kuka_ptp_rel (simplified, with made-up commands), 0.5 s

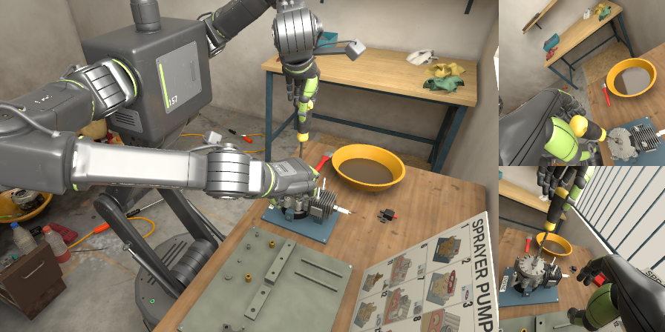R joints 117 61 -127 106 -34 30 133, 478 -172 1043, 3 35 -94, 54 78 31, 46, tips 15 16 124, 23 77 125, 6 77 125, -10 40 66, -22 39 59. L joints 125 -9 -115 68 122 -116 161, 440 2 1143, 0 1 -100, 14 -99 -1, 47, tips 15 -16 124, 21 -77 125, 4 -78 126, -13 -77 121, -28 -79 109. Torso joints 445. Base. Camera 627 -635 1476, -37 71 -60, 89 45 -2

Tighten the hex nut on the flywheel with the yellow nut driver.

R: PTP_REL {A1 0.02, A2 0.08, A3 0.00, A4 0.04, A5 -0.01, A6 0.03, A7 -0.03}
R: GRIP(46.1)
L: GRIP(35.5)
L: SET_thumb({thumb_x -0.2, thumb_y -5.5, thumb_z -0.2})
L: SET_index({index_x -0.5, index_y 5.4, index_z 0.0})
L: SET_middle({middle_x 0.0, middle_y 6.2, middle_z 0.0})
L: SET_ring({ring_x 0.0, ring_y 4.6, ring_z 0.0})
L: SET_little({little_x 0.0, little_y 4.2, little_z 0.0})
